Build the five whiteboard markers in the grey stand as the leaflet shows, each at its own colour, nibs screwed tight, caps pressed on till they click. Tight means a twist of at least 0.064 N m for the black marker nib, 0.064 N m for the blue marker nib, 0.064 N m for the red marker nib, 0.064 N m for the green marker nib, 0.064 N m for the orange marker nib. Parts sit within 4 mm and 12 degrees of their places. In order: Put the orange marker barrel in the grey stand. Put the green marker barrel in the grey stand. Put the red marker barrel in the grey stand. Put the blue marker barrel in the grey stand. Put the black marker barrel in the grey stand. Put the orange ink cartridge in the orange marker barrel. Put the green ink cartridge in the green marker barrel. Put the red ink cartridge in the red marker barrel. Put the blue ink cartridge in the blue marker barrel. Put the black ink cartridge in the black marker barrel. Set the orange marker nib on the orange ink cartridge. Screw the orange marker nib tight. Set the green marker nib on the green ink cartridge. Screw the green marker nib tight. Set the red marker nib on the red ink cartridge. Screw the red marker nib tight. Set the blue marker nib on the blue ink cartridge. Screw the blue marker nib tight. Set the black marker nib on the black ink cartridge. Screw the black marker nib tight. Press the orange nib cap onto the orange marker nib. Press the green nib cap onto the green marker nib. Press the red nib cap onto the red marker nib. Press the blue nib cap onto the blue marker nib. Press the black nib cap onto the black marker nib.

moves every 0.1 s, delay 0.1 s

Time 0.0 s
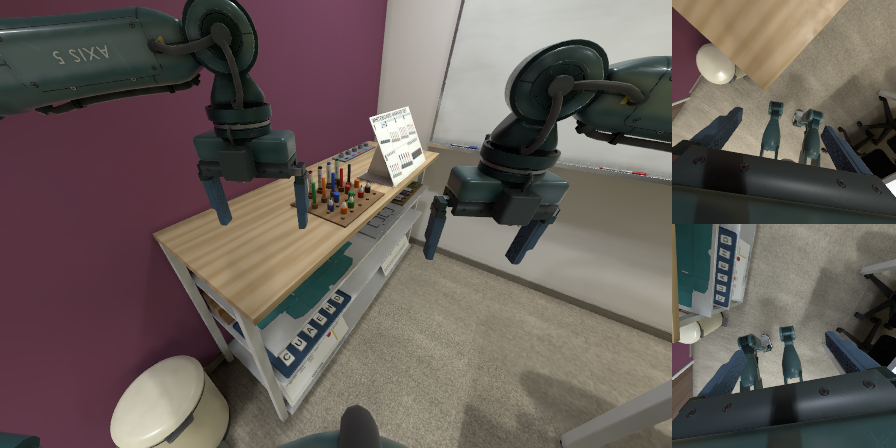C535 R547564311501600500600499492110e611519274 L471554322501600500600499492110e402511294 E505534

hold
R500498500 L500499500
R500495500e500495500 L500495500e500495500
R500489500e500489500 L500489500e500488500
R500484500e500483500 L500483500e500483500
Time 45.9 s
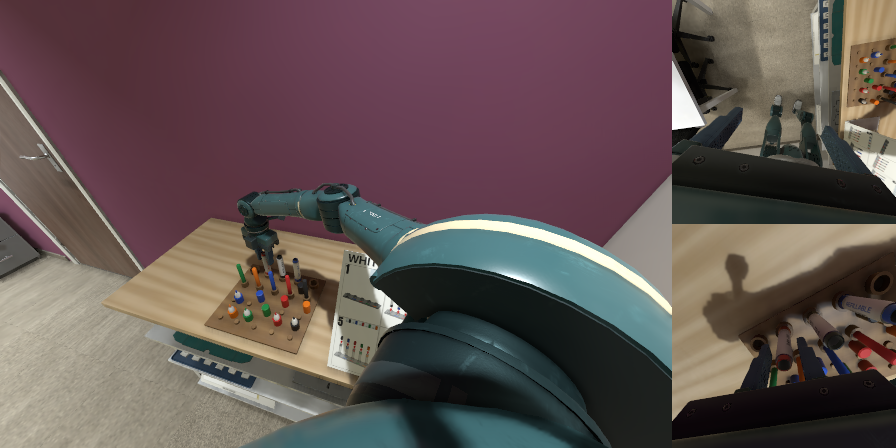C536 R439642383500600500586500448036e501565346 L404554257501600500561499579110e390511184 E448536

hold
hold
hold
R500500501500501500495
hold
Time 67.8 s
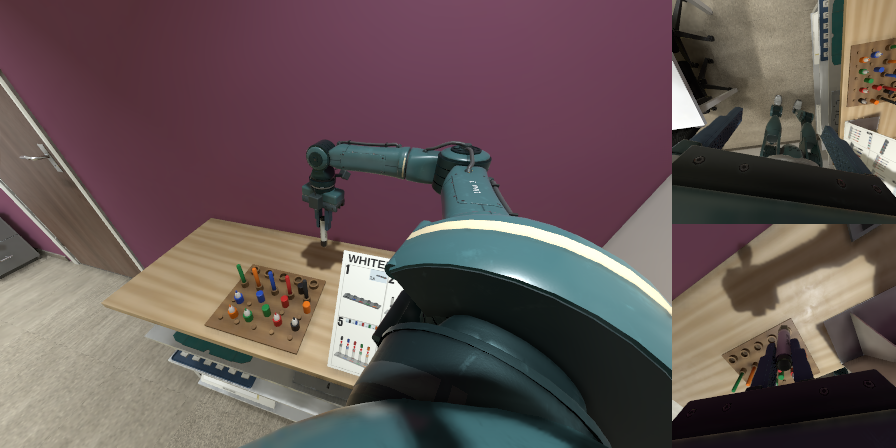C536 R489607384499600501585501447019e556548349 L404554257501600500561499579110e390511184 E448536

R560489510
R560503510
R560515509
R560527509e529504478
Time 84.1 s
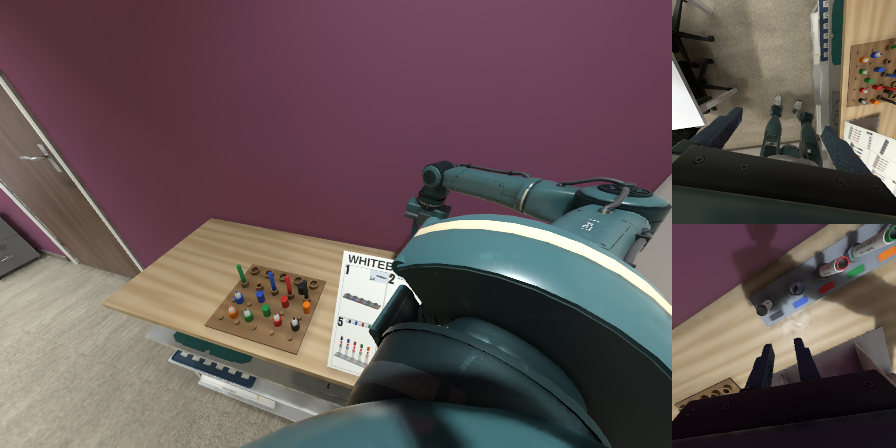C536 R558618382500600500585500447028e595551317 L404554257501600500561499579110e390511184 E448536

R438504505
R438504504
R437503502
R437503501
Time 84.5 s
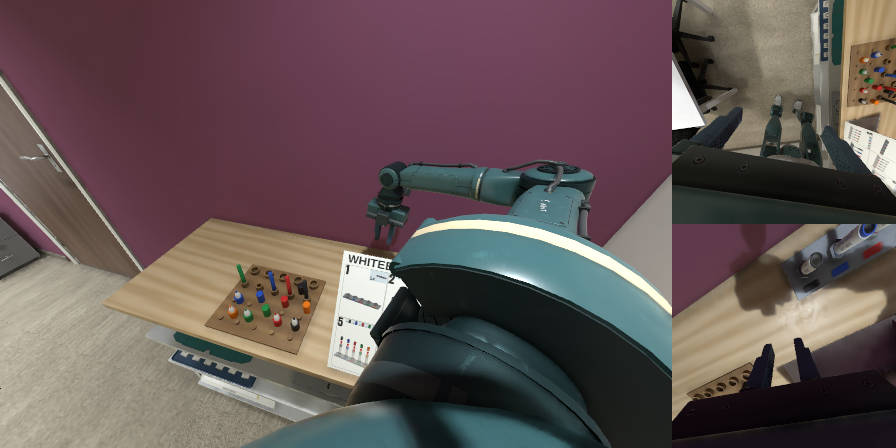C536 R531620384500600500585500447028e583549332 L404554257501600500561499579110e390511184 E448536

R438503501
R438504500
R437504498
R437504496e451498521 Le501500500
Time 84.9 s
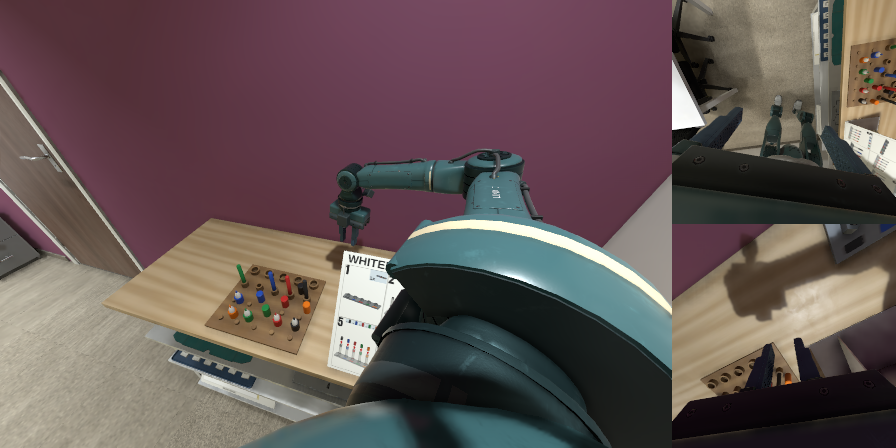C536 R507622384500600500585500447028e565548345 L404554257501600500561499579110e390511184 E448536

R438503494
R438502494
R439504492
R439504491
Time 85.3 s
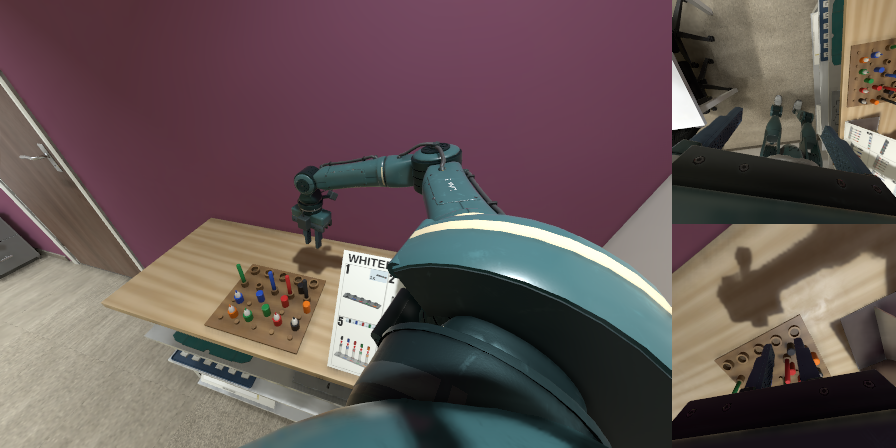C536 R477623382500600500585500447028e543548353 L404554257501600500561499579110e390511184 E448536

R438503489e442501501
R438503489
R438503490
R440506489
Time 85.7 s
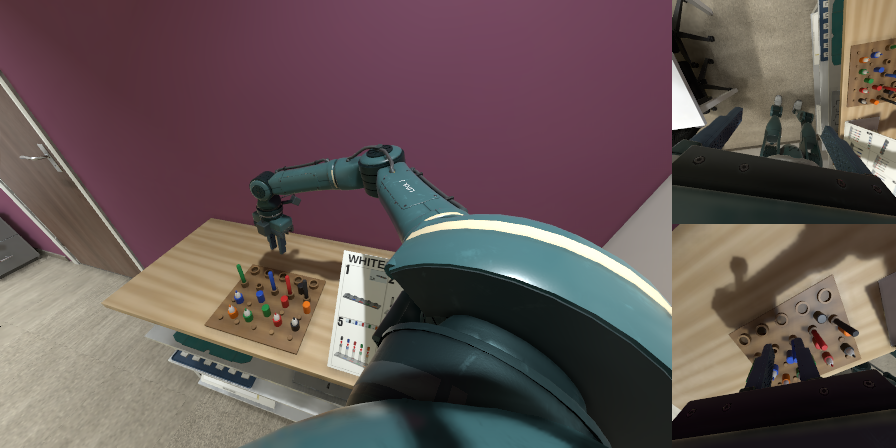C536 R450625378500600500585500447028e518549353 L404554257501600500561499579110e390511184 E448536

R443508489
R449511491
R467514494
R485515498
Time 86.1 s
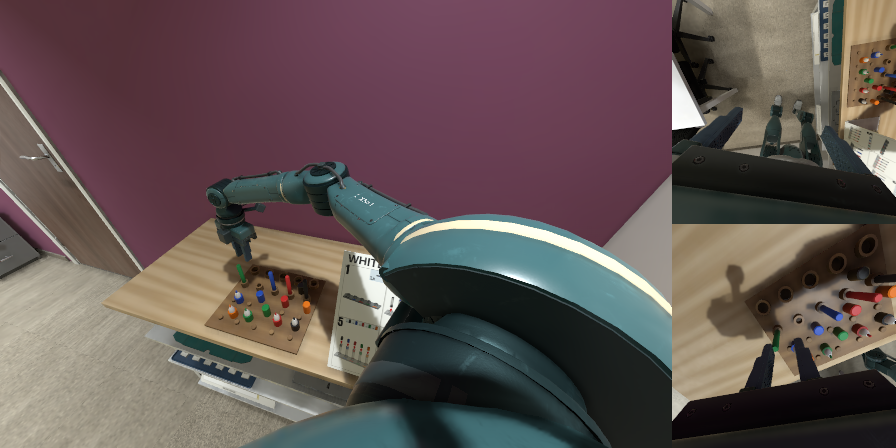C536 R425629373500600500585500447028e492555344 L404554257501600500561499579110e390511184 E448536

R496510502
hold
R500500500500500500500
hold
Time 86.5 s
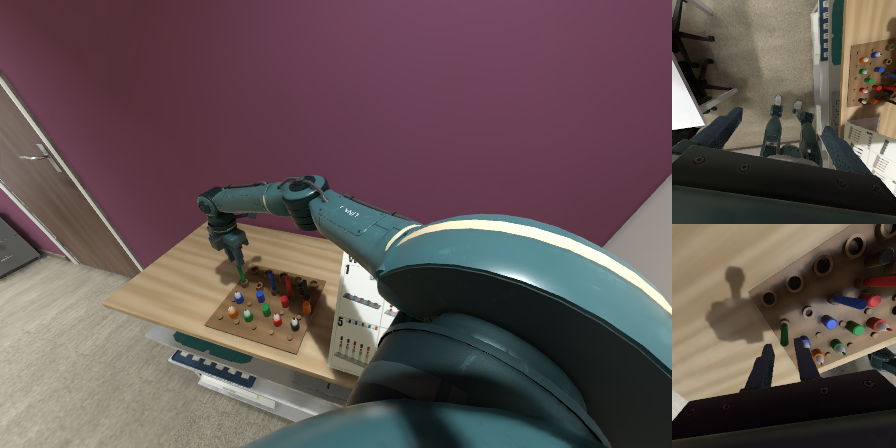C536 R421633372500600500585500447028e486559340 L404554257501600500561499579110e390511184 E448536

hold
hold
R501506501
R501512500
R501515499
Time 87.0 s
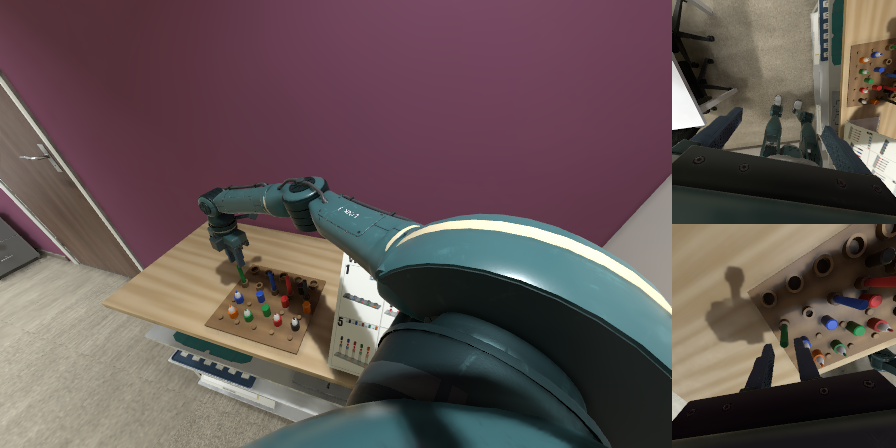C536 R421634372500600500585500447028e486559340 L404554257501600500561499579110e390511184 E448536

R501514500
R500508501
hold
hold
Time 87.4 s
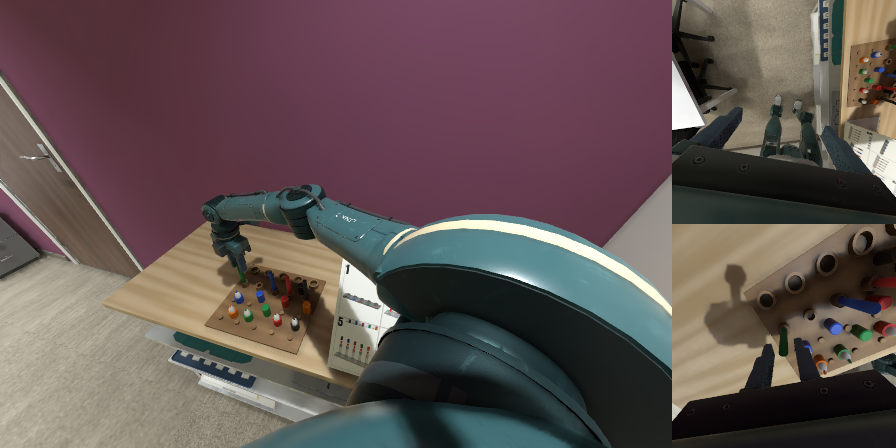C536 R421639372500600500585500447028e485562338 L404554257501600500561499579110e390511184 E448536

R500500499500500500480
hold
hold
hold
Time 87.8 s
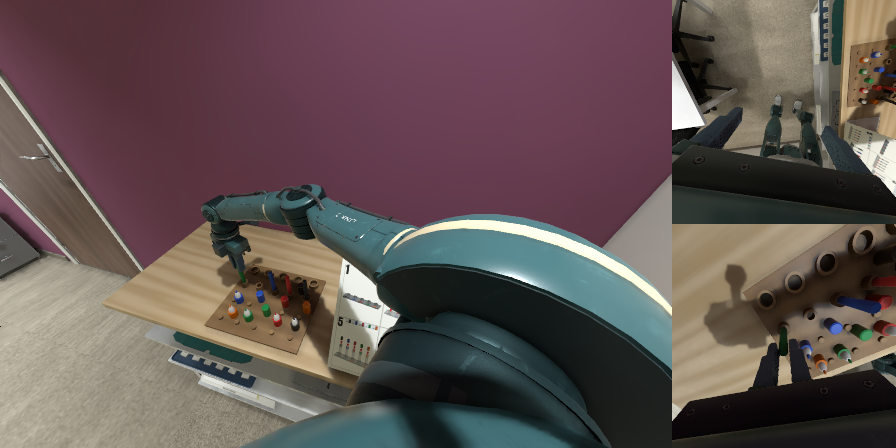C536 R421639372500600500585500447012e485562338 L404554257501600500561499579110e390511184 E448536

hold
hold
R500500500500500500497
R500500500500500500497
R500500500500500500505
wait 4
R500491500500500500504
R503482500
R517475502e526479521
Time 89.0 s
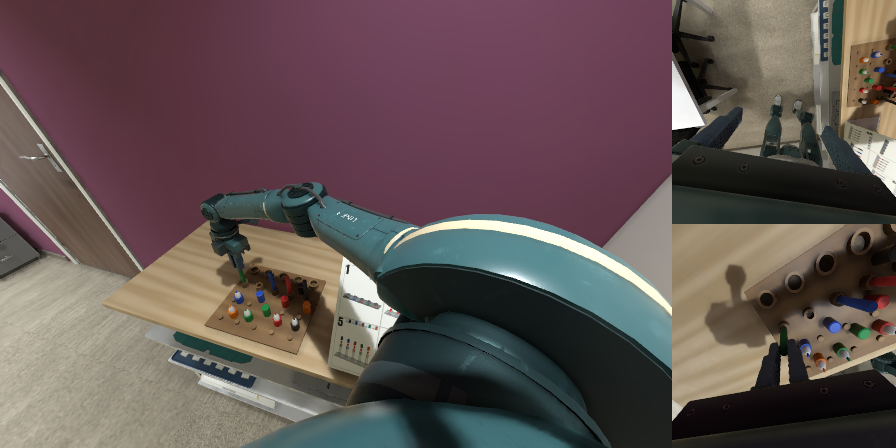C536 R421636372500600500585500447011e485562339 L404554257501600500561499579110e390511184 E448536

R534474502e546473528
R550479502
R560485503
R564490503
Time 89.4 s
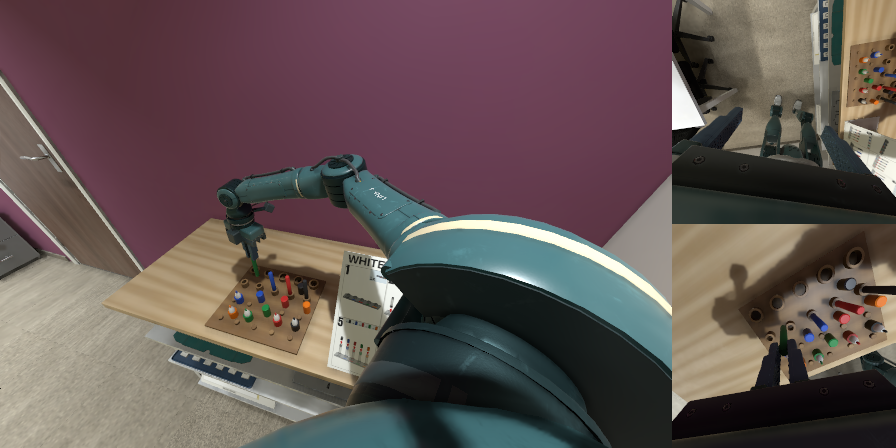C536 R437627373500600501585501447011e503552349 L404554257501600500561499579110e390511184 E448536

R565491503
R565492502
R565491503
R565491503
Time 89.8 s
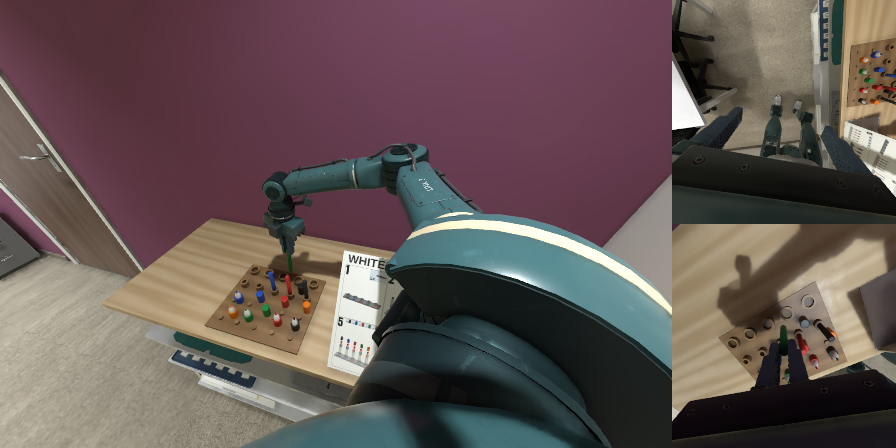C536 R465623374500600501585501447011e532548354 L404554257501600500561499579110e390511184 E448536

R565491503
R565492503
R565492503
R565492503
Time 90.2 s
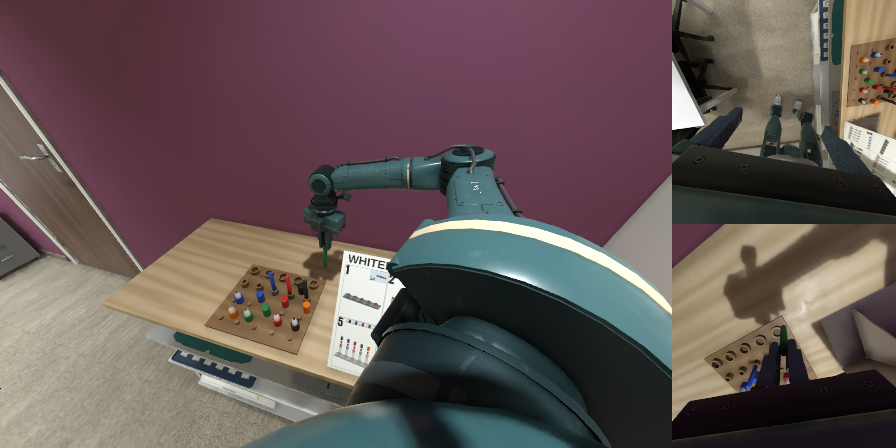C536 R493619376500600500585501447011e558548348 L404554257501600500561499579110e390511184 E448536

R564491503
R564491502e544506466
R564492502e539510465
R564492503e534509465
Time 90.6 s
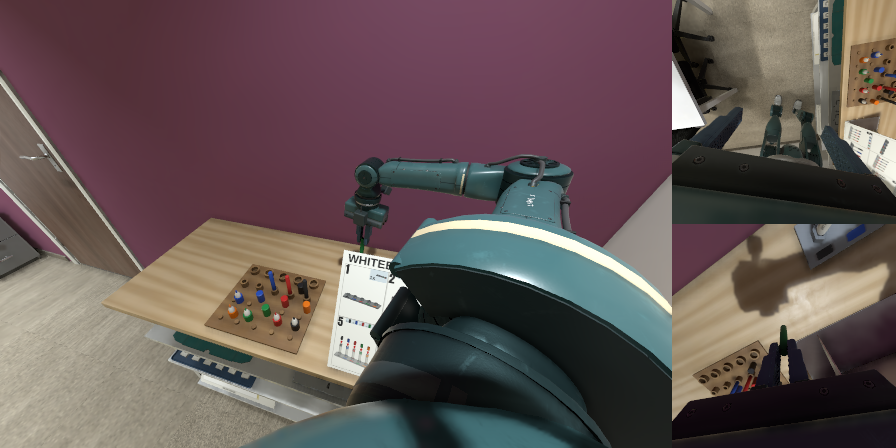C536 R521614377500600500585500447011e580548335 L404553257501600500561499579110e390510184 E448536

R564492503e529506466
R564492503e525507466
R564492503
R564491503
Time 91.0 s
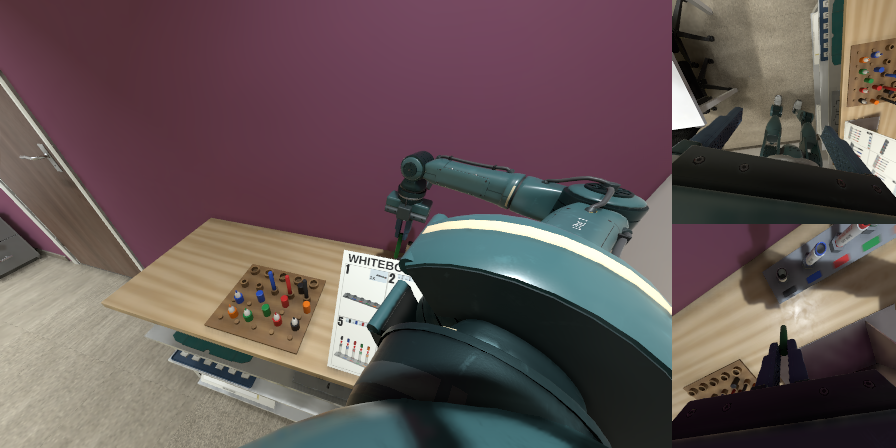C536 R549611378500600500585500447011e593553319 L404554257501600500561499579110e390511184 E448536

R564491502
R564491503
R564492503e507502485
R563492503
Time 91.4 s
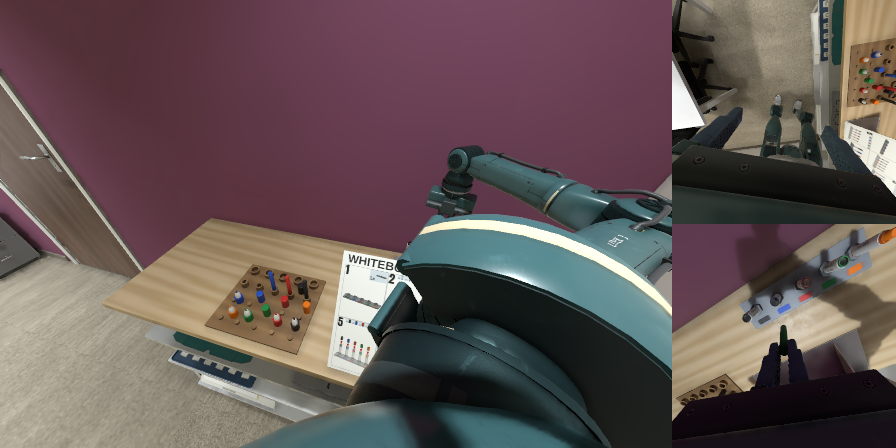C536 R577607380500600500585500447011e599553309 L404554257501600500561499579110e390511184 E448536

R563492503
R562495503
R557499503
R539506502
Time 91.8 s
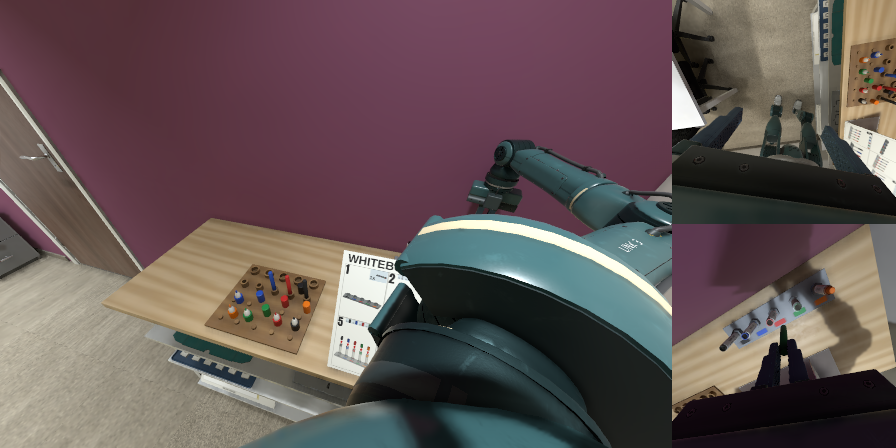C536 R604604381499600499585500447011e601552305 L404554257501600500561499579110e390511184 E448536

R519512502
R506510502
hold
hold
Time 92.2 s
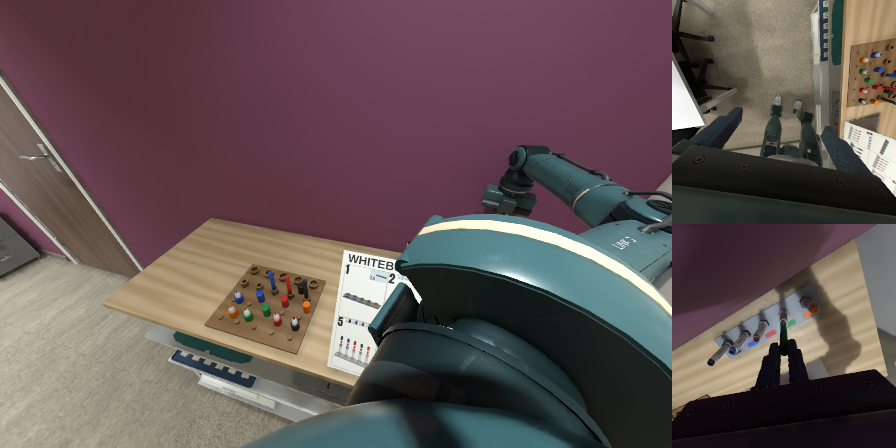C536 R612608381500600499585500447011e600552307 L404554257501600500561499579110e390511184 E448536

hold
hold
R500504501
R501508502
R501510501
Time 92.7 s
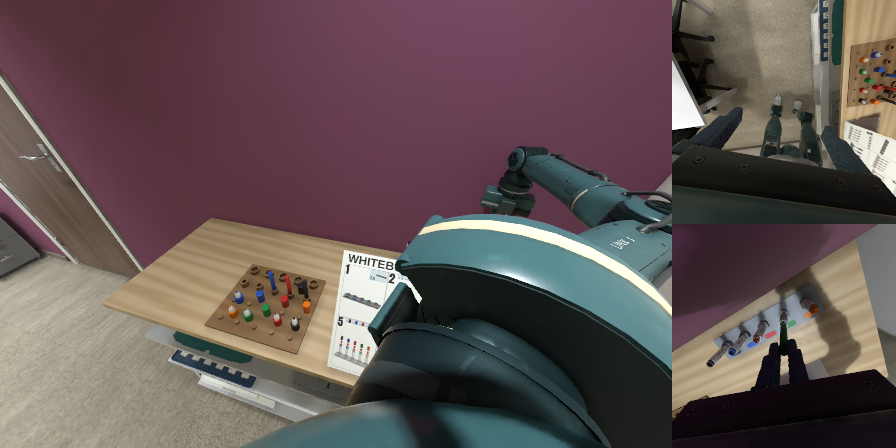C536 R613609381500600500585499447011e600553307 L404554257501600500561499579110e390511184 E448536

R500511500
R500515500
R500521500
R500527500
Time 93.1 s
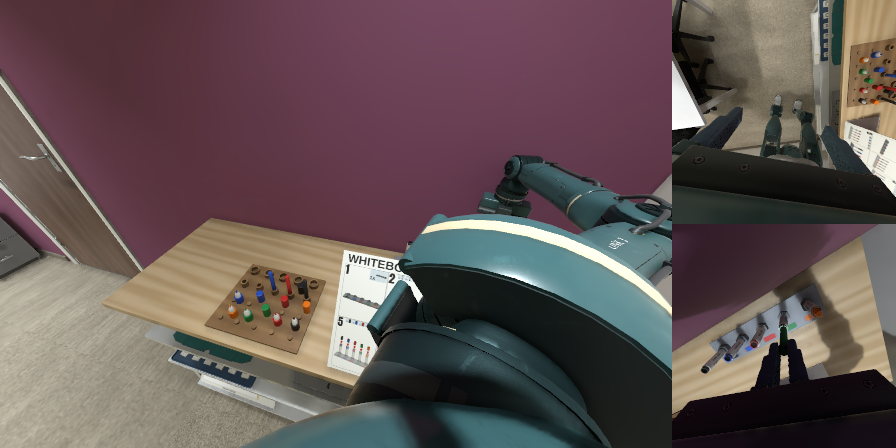C536 R613615382500600500585500447011e600554308 L404554257501600500561499579110e390511184 E448536

R501531500
R501529500
R500524500
R500517500
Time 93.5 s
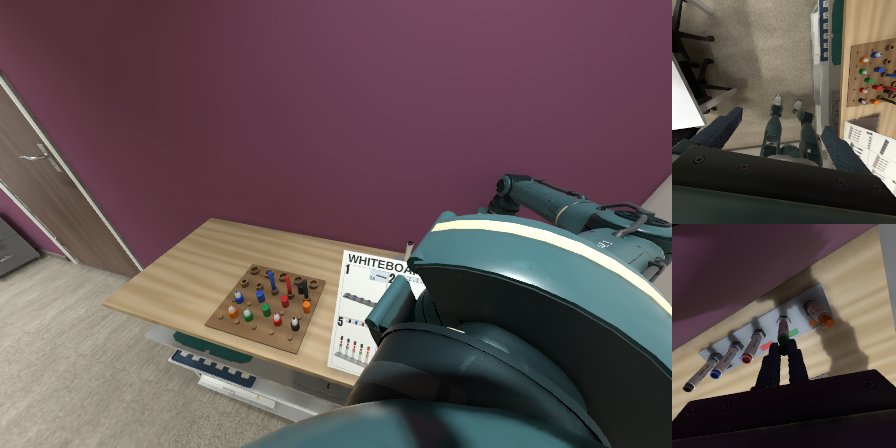C536 R613626382500600499585500447011e599558309 L404554257501600500561499579110e390511184 E448536

R500511500
R500505500
hold
hold
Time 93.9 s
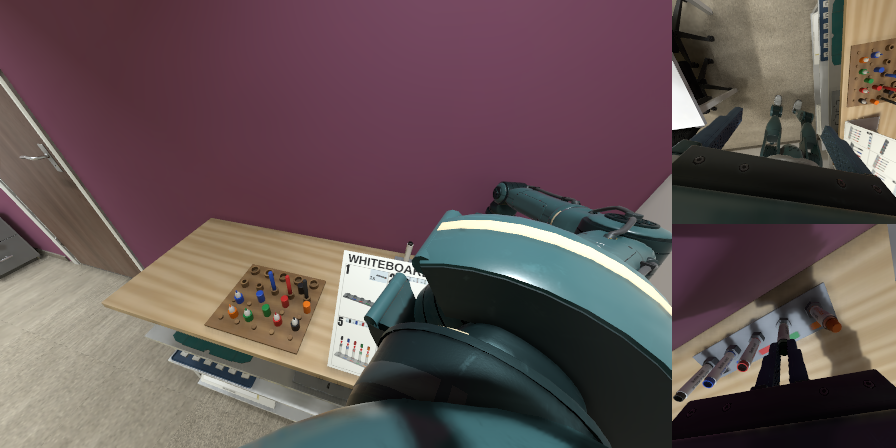C536 R613631382500600500585500447011e598560310 L404554257501600500561499579110e390511184 E448536

R501502500500500500517
hold
R500501500
hold
R499499500
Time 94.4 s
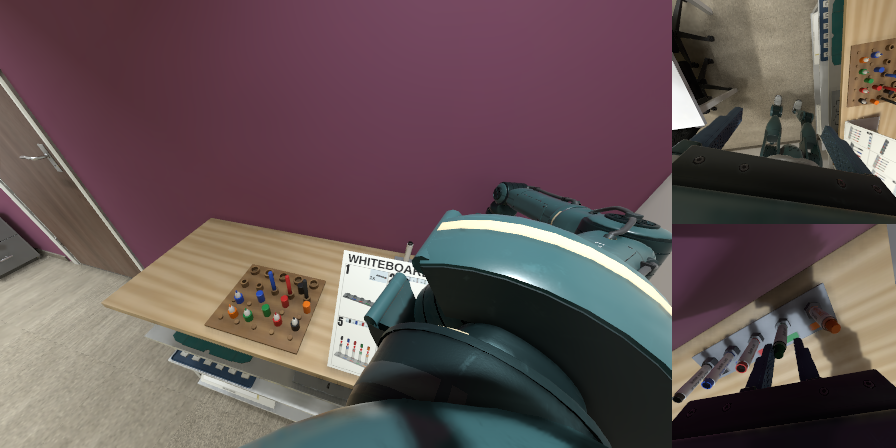C536 R613631382500600500585500447028e598560310 L404554257501600500561499579110e390511184 E448536

R499492500e501501497
R498481500
R491466499
R481456498
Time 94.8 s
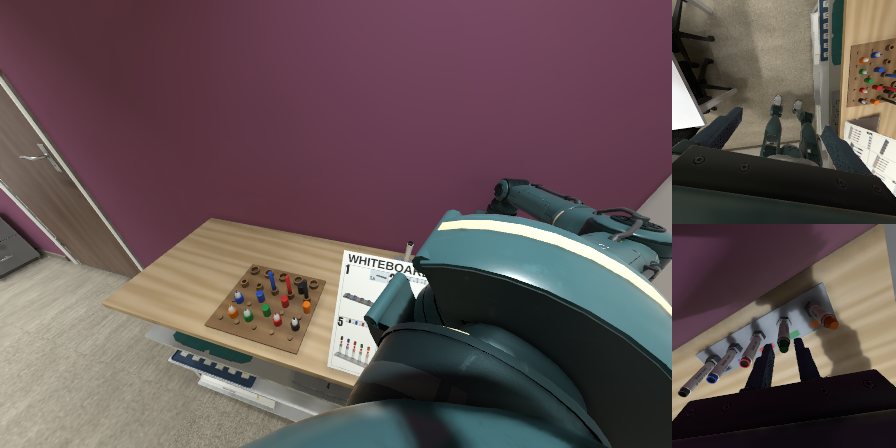C536 R612627382500600500585500447028e598559309 L404554257501600500561499579110e390511184 E448536

R463461497
R447475496
R439489496
R436499495e498504504
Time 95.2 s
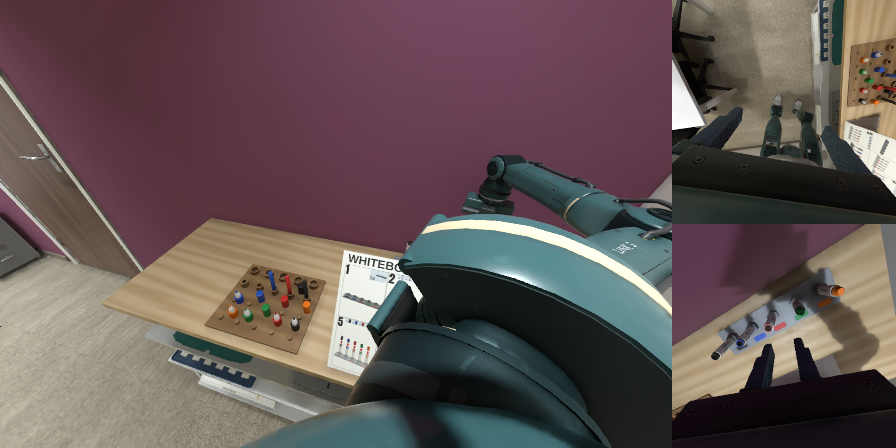C536 R598612380501600500585500447028e601554305 L404554257501600500561499579110e390511184 E448536

R434503495
R434504496
R435505495
R435504495
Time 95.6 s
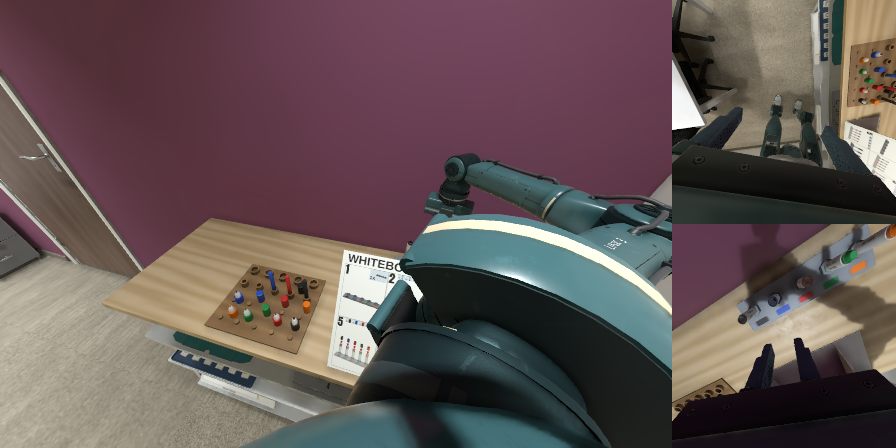C536 R570612378501600500585499447028e599554309 L404554257501600500561499579110e390511184 E448536

R435504495e484498528
R435504495e480499531
R435504495
R435504495
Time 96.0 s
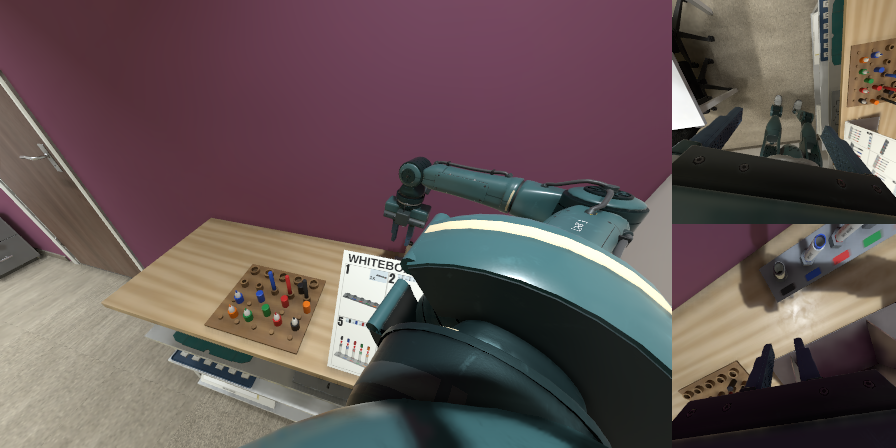C536 R542614376501600500585499447028e592553321 L404554257501600500561499579110e390511184 E448536

R436504494
R436503493
R436503492
R436503491
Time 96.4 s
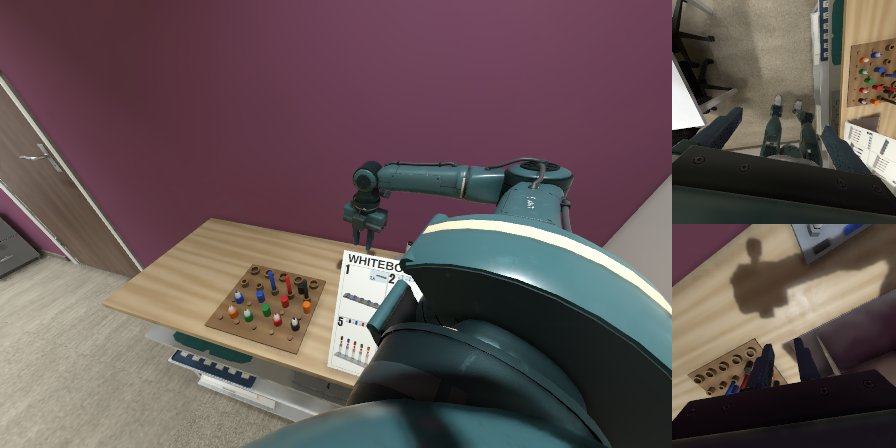C536 R517616374501600500585500447028e578549336 L404554257501600500561499579110e390511184 E448536

R437504490
R437504488
R438506484e446493519
R440509482e445494515
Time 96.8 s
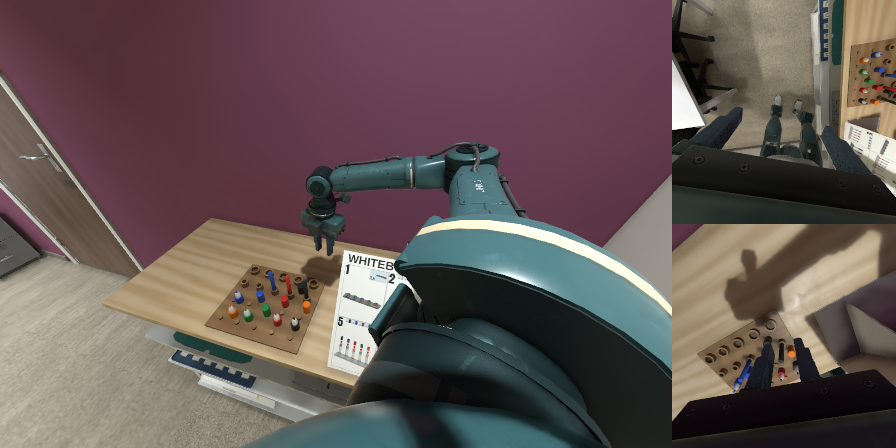C536 R486618368501600500585499447028e557546349 L404554257501600500561499579110e390511184 E448536

R448519484
R460530487
R477530493
R492523498
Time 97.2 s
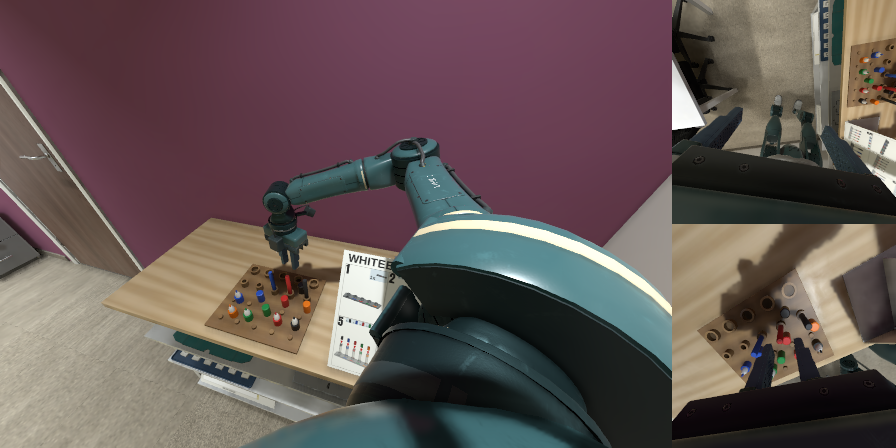C536 R464626361501600500585499447028e534546354 L404554257501600500561499579110e390511184 E448536

R500513500
hold
hold
hold
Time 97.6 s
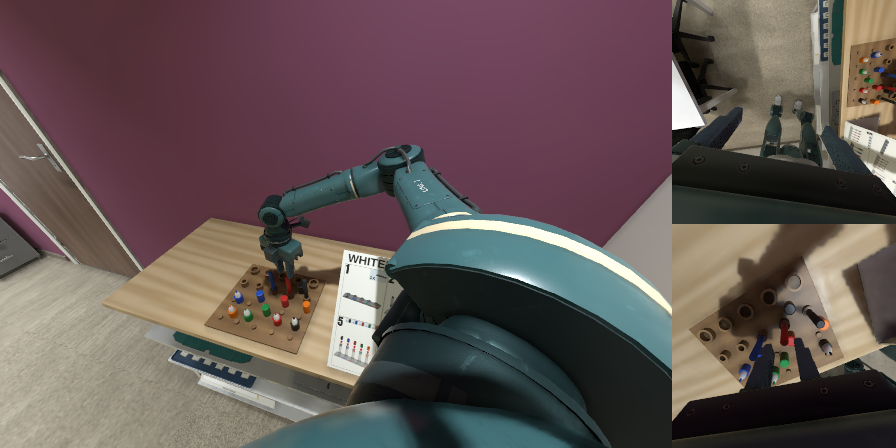C536 R461632361500600500585500447028e531549354 L404554257501600500561499579110e390511184 E448536

hold
R501506501
R502512501
R502514500
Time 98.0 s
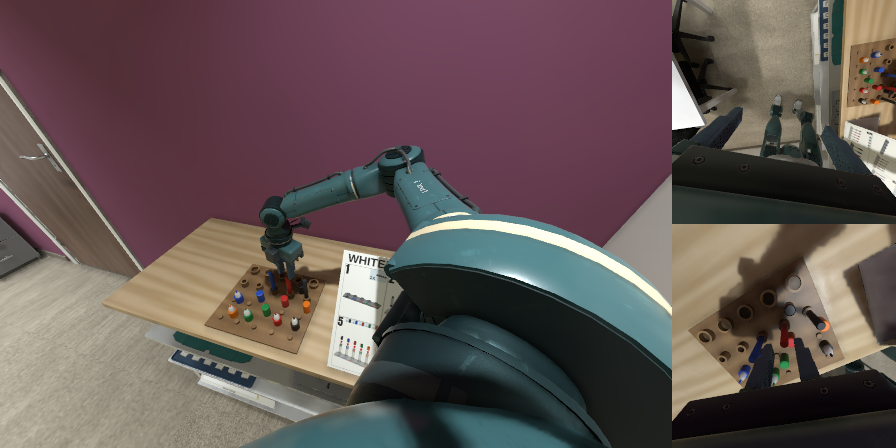C536 R462634361500600500585500447028e531549354 L404554257501600500561499579110e390511184 E448536

R500513500
R500508500
hold
hold
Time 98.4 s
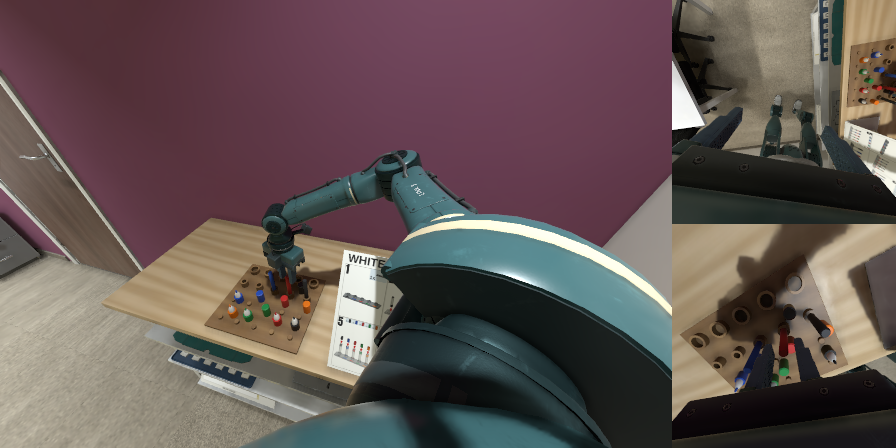C536 R462638361500600500585500447028e530552354 L404554257501600500561499579110e390511184 E448536

R500500500500500500480
hold
hold
hold
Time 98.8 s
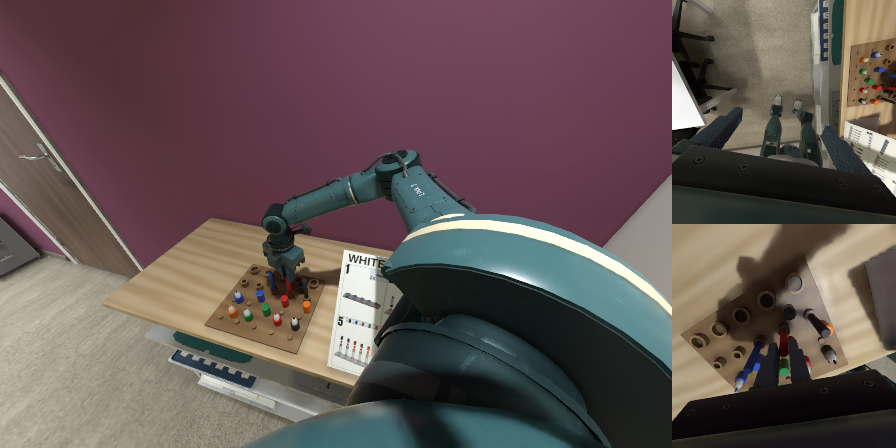C536 R462638361500600500585500447012e530552354 L404554257501600500561499579110e390511184 E448536

hold
hold
R500500500500500500497
R500500500500500500497
R500500500500500500505
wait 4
R500492500500500500504
R501481500
R505466501e513484500
